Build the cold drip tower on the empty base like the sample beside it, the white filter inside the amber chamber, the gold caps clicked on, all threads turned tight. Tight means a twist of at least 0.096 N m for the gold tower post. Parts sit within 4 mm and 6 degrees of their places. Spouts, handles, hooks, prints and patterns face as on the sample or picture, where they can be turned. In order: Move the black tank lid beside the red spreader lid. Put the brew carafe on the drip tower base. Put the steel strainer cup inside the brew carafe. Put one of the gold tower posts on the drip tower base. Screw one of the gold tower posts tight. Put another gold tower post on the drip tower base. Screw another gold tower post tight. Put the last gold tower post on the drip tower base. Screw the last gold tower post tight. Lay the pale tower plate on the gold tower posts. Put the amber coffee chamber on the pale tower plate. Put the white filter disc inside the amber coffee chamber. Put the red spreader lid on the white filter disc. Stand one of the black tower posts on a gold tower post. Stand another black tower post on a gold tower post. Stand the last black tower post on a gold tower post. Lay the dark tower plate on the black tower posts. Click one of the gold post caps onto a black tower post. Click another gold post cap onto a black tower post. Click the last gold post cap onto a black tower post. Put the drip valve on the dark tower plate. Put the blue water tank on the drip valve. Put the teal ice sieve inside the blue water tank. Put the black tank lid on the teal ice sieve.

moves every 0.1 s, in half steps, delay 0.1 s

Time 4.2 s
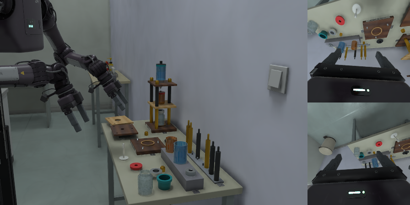C513 R435586512542591499502500600110e348531449 L468586586558582499502500600110e381530656

Le550462521
Le549462519
Le549462514
Le548460511
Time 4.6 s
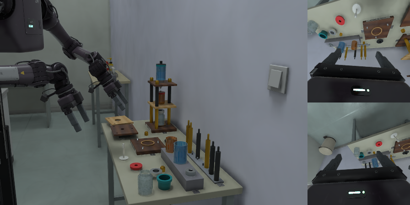C513 R435586512542591499502500600110e348531449 L468586586558582499502500600110e391521661

Le550458508
Le549458505
Le548458502
Le547456500
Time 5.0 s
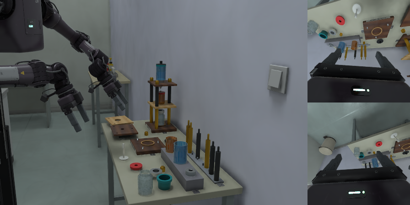C513 R435586512542591499502500600110e348531449 L468586586558582499502500600110e402511663

L498498499e547454495
Le547454493
Le536464492
hold
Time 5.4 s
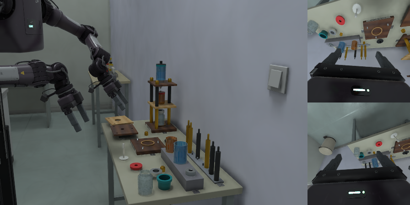C513 R435586512542591499502500600110e348531449 L468585586557582499502500600110e411502661

hold
hold
R499498502
R502498505499496497500
